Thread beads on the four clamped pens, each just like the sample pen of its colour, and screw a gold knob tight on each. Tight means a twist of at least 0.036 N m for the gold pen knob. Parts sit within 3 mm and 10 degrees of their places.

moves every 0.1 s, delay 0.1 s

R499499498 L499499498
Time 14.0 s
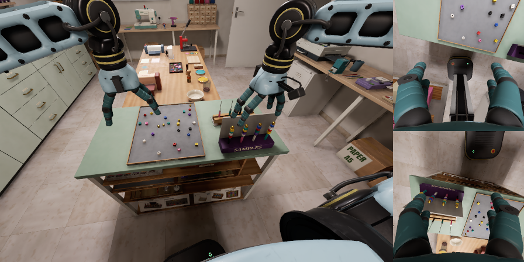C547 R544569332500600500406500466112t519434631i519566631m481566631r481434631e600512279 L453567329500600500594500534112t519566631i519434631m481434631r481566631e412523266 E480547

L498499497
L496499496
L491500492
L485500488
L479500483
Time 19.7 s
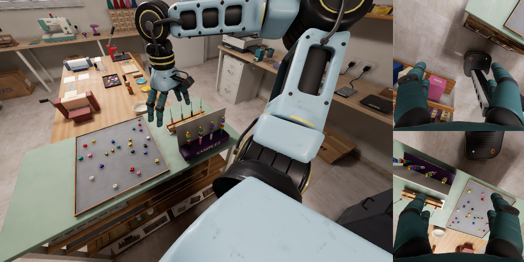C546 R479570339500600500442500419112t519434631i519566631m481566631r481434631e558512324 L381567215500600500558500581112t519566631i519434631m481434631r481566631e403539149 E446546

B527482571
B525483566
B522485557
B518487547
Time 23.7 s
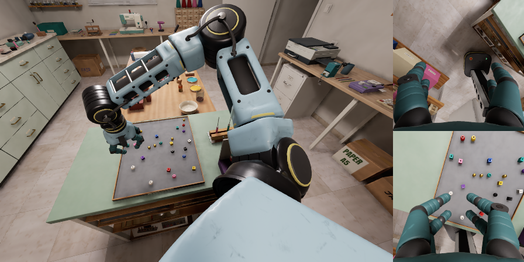C546 R437603329485596524583499556028t519478631i519522631m481522631r481478631e514522338 L382567215500600500558500581112t519566631i519434631m481434631r481566631e405539148 E446546

R480517496503457505500
R481517496502458505500
R483519497501462505500
R485521498501466504500
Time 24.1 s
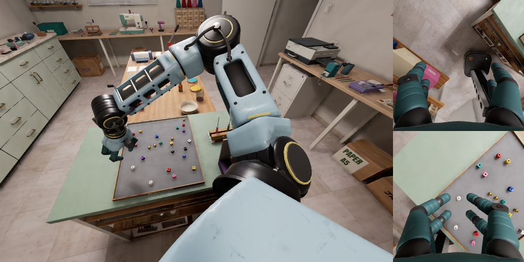C546 R429609327470594515544499590028t519478631i519522631m481522631r481478631e513526340 L382567215500600500558500581112t519566631i519434631m481434631r481566631e405539148 E446546

R489523498501475503500
R494522499500484503500
R498515500
hold
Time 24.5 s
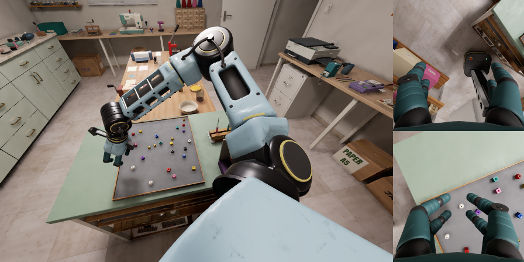C546 R425617326464593506517500599028t519478631i519522631m481522631r481478631e511531341 L382567215500600500558500581112t519566631i519434631m481434631r481566631e405539148 E446546

hold
hold
hold
hold
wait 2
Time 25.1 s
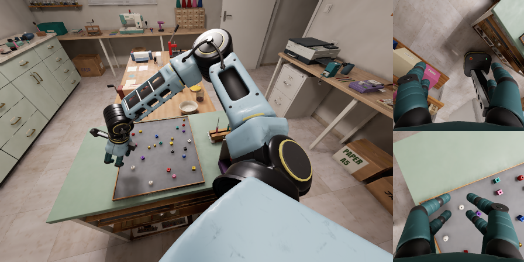C546 R425618327463593506516500599028t519478631i519522631m481522631r481478631e511532342 L382567215500600500558500581112t519566631i519434631m481434631r481566631e405539148 E446546

R502499499
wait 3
R501500500 L501500500
R501505500e499507501 L501505500e499504501
R501513500e499515501 L501513500e499512501
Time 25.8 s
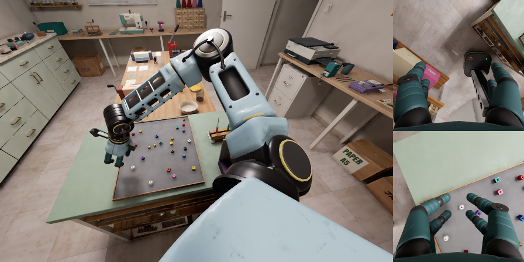C546 R425618326463593506516500599028t519478631i519522631m481522631r481478631e512532342 L382567215500600500558500581112t519566631i519434631m481434631r481566631e405539148 E446546

R501521500e498521500 L501521500e500520500
R501525500e498525500 L501525500e500525501
R501524500e499526500 L501524500e500525501
R501518500e500522500 L502518499e499521502
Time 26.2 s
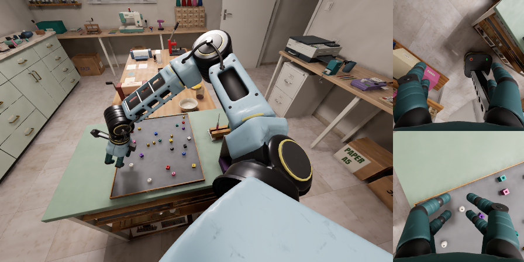C546 R425619327463593506516500599028t519478631i519522631m481522631r481478631e511532342 L382568215500600500558500581112t519566631i519434631m481434631r481566631e405538147 E446546

Re500514500
L502503500
hold
hold
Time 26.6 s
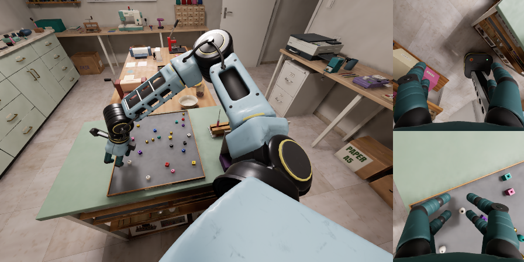C546 R425618327463593506516500599028t519478631i519522631m481522631r481478631e512533342 L382567215500600500558500581112t519566631i519434631m481434631r481566631e405539148 E446546

R501501500
R502501501
R503502503
R503503504
R503503505
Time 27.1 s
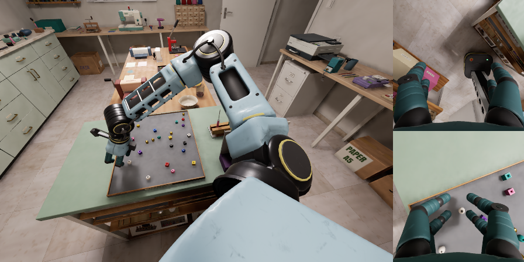C546 R425618327463593506516500599028t519478631i519522631m481522631r481478631e512533342 L382567215500600500558500581112t519566631i519434631m481434631r481566631e405539148 E446546

R503504504
R502505503
R502506501
R501506500501499500500
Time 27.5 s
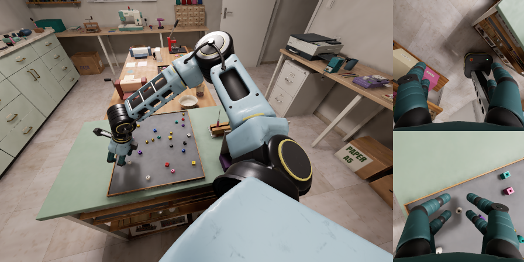C546 R426620329463593506516500599028t519478631i519522631m481522631r481478631e512534343 L382567215500600500558500581112t519566631i519434631m481434631r481566631e405539148 E446546

R501507499
R501507500
R501507500500500500500
R501506500
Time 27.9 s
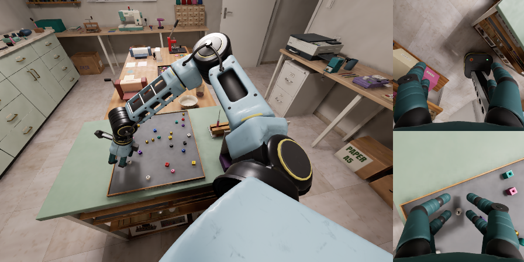C546 R426622329463593506515499599028t519478631i519522631m481522631r481478631e511535343 L382567215500600500558500581112t519566631i519434631m481434631r481566631e405539148 E446546

R501506500
R502505500
R502504500
R501503500
